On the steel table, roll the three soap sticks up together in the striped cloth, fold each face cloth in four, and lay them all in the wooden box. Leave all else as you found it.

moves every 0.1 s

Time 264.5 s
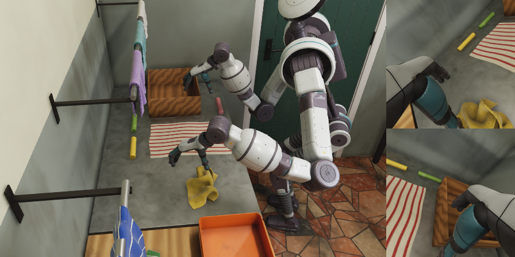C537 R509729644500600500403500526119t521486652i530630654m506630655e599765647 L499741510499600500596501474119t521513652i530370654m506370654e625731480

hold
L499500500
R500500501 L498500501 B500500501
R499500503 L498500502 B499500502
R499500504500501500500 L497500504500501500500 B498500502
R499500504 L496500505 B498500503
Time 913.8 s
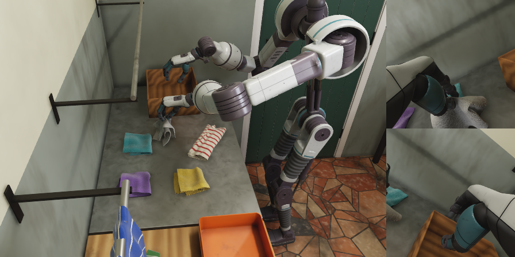C537 R475718655466594497406466491044t521526653i530590655m506591654e603730713 L466739599459591511591540510000t517455653i534439654m505436655e536652493

L488482499503501497500e501486493
L489483499503501497500e501487494
L490485499503501498500e501489494
L492489499502501498500e501492495
L494492499502501499500e501494497
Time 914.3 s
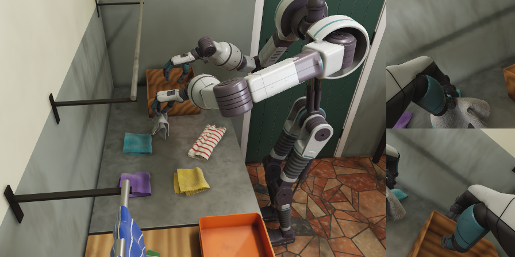C537 R475718655466594497406466491044t521526653i530590655m506591654e603730713 L460732598464592516593535510000t517455653i534439654m505436655e536646490

L496494500
L499498500
hold
hold
hold
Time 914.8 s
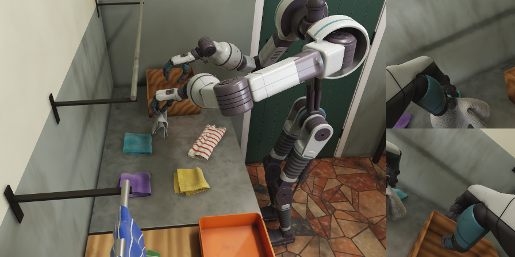C537 R475718655466594497406466491044t521526653i530590655m506591654e603730713 L459730598464592517593535510000t517455653i534439654m505436655e537645489

hold
hold
hold
hold
L500501503499499503500
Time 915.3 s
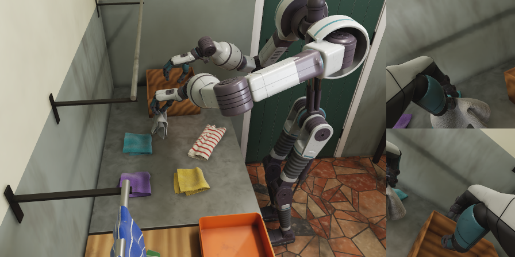C537 R475718655466594497406466491044t521526653i530590655m506591654e603730713 L459730598464592517593535510000t517455653i534439654m505436655e537645489

L499501505499497507500
L499502508498496510500
L499502509498496512500
L499501511498497513500e495515517
L501503511498498512500e495514516
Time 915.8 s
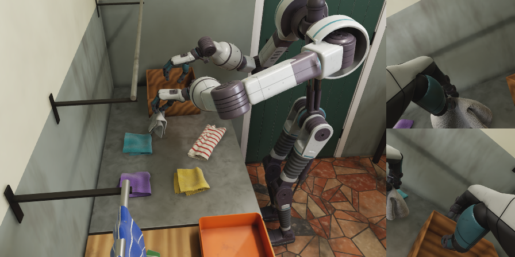C537 R475718655466594497406466491044t521526653i530590655m506591654e603730713 L458730602448584512585551514000t517455653i534439655m505435655e535653496

L507506510498499510500e497515514
L514513510499500508500e499519512
L517513509499500506500e500517510
L518513508499500503500e500514509
L518512507e501512506
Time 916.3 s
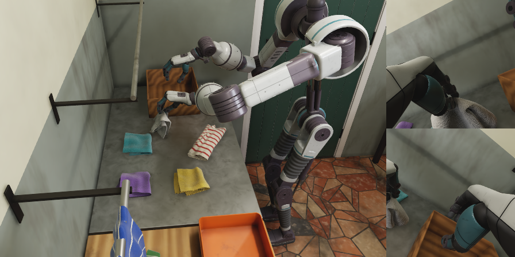C537 R475718655466594497406466491044t521526653i530590655m506591654e603730713 L464735607437577510578561513000t517455653i534439655m505435655e534661502

L518510505e501510504
L519510505e501510504
L519511504e502510504
L519511504e502510504
L518511503e502510504
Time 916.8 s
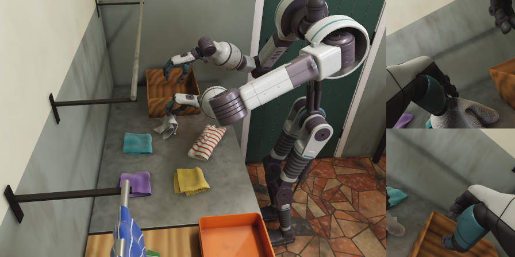C537 R475718655466594497406466491044t521526653i530590655m506591654e603730713 L474740609437577510578562514000t517455653i534439655m505435655e535666504

L517514504e502512505
L516513503499499499500e502512505
L516513503e502511505
L516515502499499499500e502511505
L516515502499499499500e503511505
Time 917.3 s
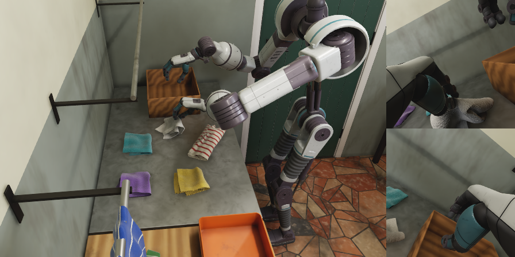C537 R475718655466594497406466491044t521526653i530590655m506591654e603730713 L483748611438578508578561514000t517455653i534439655m505435655e536672506

L516515502499499498500e503511505
L516515503499499497500e503511505
L515516503e502512505
L514514502499499498500e502511505
L514515501498499498500e503511506
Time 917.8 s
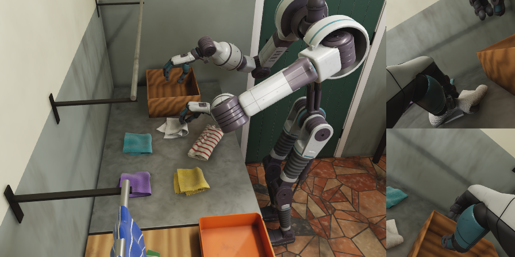C537 R475718655466594497406466491044t521526653i530590655m506591654e603731713 L491756612441580506580558514000t517455653i534439655m505435655e537678509

L513514501498499498500e503510506
L512514502498499498500e503510507
L512514502498498498500e503511508
L511511502e502510508
L509509501498499500500
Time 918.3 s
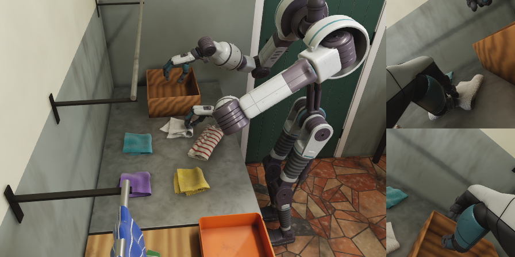C537 R475718655466594497406466491044t521526653i530590655m506591654e603730713 L498763612443582502581556514000t517455653i534439655m505435655e539683512

L506507501
L503503500499499499500
L501502500
hold
hold
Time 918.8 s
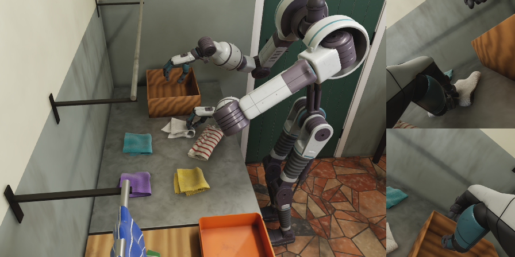C537 R475718655466594497406466491044t521526653i530590655m506591654e603730713 L499765613444583500582556514000t517455653i534439655m505435655e539685514

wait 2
Rt500497500i500503500m500503500 L495496499501501500500
R500499500t500494500i500506500m500506500 L490491497502502499500
R500498500t500491500i500508500m500508500 L486486496502502498500
R500498500 L484484495503501498500e496482488
R500498500 L482482495503501498500e496480487
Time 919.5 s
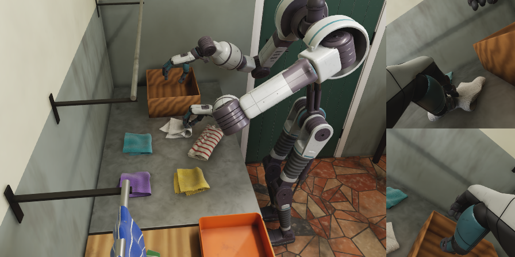C537 R475718655466594497406466491060t521518653i530598655m506598654e603730714 L494760611445584504583554514000t517455653i534439655m505435655e538680509

R500497500 L481481494503501497500e497480485
R500497500499501500500 L481480492503500497500e498481484
R500496500497501500500 L481479491503499497500e499481484
R499495499496500499500 L481477488503499496500e500480482
R499495499495499499500 L481477487504499495500e500480482
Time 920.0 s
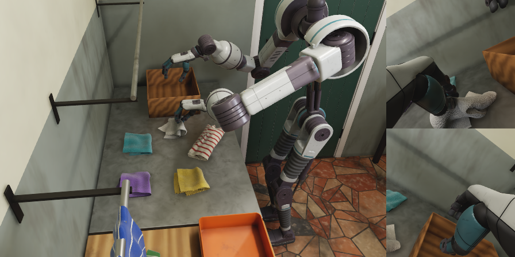C537 R475716655467594494406466492062t521517653i530599655m506599654e602730713 L484749607450586508586548517000t517455653i534439654m505435655e537670501

R499495499494500499500 L482477486503498495500e501480482
R500494499493500500500 L484475486503498495500e501480483
R499493499492500500500 L486473486503497496500e502479484
R499496498491500499500 L490475486503497495500e502481485
R498493495490500498500 L490472486502497495500e503480485
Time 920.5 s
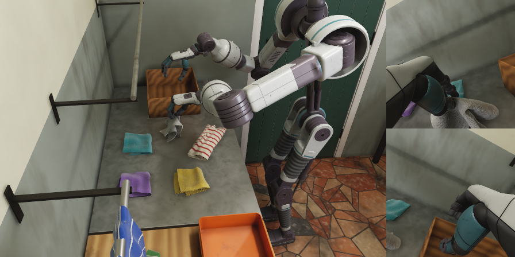C537 R475713654468593481406466497062t521517653i530599655m506599654e602731712 L477736600457590511589539523000t517455653i534439654m505435655e538659492

R498494492489500497500 L491472485502497495500e504480485
R497493490488500498500 L492471484502496495500e504480485
R497494489487499497500 L493472484502496495500e504481485
R497494488486499497500 L494472484502496495500e504481486
R496493487486500497500 L494472485502496495500e505481487
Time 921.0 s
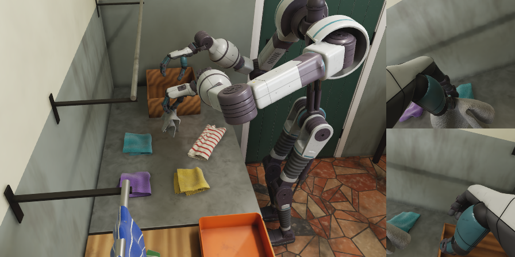C537 R473709648473588460404472503062t521517653i530599655m506599654e600734706 L473722592465593511590530531000t517455653i534439654m505435655e540649484

R497495485486500497500 L495473485502496496500e505482488
R497497484486499498500 L496474486502496496500e505484489
R497500483486499498500 L497477486501496497500e505486490
R497500482485499498500 L497477487501497498500e505486491
R497501479485500498500 L498477488501497498500e505486491
